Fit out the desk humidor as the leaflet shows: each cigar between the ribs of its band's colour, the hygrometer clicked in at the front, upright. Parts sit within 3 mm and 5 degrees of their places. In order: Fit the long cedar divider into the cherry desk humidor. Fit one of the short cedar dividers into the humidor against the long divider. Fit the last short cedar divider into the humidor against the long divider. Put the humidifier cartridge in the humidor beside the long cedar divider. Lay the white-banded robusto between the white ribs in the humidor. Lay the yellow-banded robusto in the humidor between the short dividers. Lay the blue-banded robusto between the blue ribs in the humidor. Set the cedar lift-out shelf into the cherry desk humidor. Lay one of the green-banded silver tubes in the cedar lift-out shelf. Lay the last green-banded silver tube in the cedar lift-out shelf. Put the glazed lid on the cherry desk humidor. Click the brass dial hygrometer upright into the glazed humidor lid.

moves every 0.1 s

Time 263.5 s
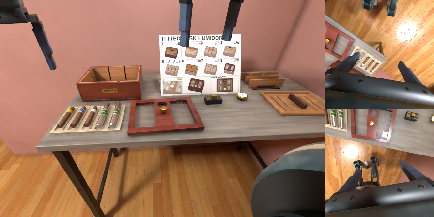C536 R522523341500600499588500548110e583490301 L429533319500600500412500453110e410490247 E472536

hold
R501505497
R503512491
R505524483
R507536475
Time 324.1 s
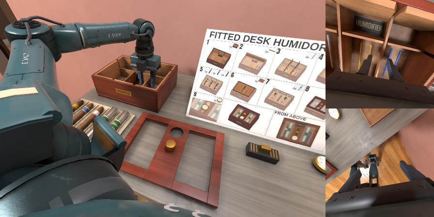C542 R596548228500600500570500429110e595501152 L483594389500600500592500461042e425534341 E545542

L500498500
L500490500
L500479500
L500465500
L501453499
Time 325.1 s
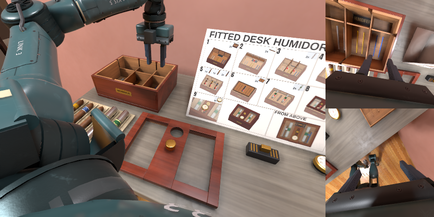C542 R596548228500600500570500429110e594501152 L495566378500600500592500461042e429526342 E545542

L544494462
L544496462
L544497462
L544499462
L544500461e532482502
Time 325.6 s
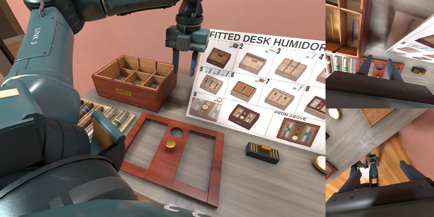C542 R596548228500600500570500429110e594501152 L516564360500600500592500462042e443519345 E545542

L544503461
L543505462
L543508462
L543509463
L543511463
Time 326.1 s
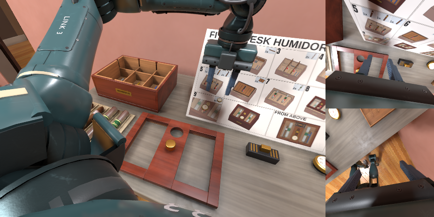C542 R596548228500600500570500429110e594501152 L541568337500600499592500462042e463512345 E545542

L543513463
L542515463e546495490
L542516464500499499500
L542517464
L541518464
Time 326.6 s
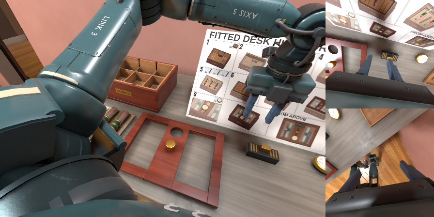C542 R596548228500600500570500429110e595501152 L563576318500600499593500462042e488511339 E545542

L534520470
L526523477
L514521488
L505516496
L500508500
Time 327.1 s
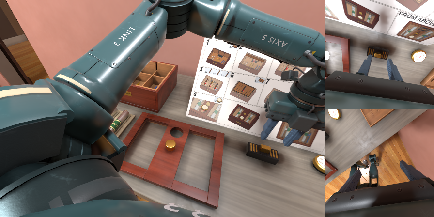C542 R596548228500600500570500429110e595501152 L572586310500600499593500462042e502516334 E545542

hold
hold
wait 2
L497506499501501500500
L495513497
L495519497501501500500
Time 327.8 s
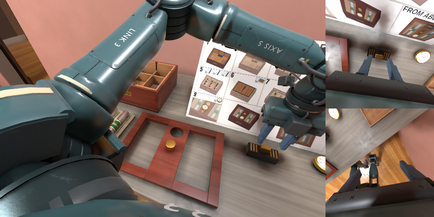C542 R596548228500600500570500429110e595501152 L571590309500600500592500461042e502517335 E545542

L498522499
L500518500
L500512500
hold
hold
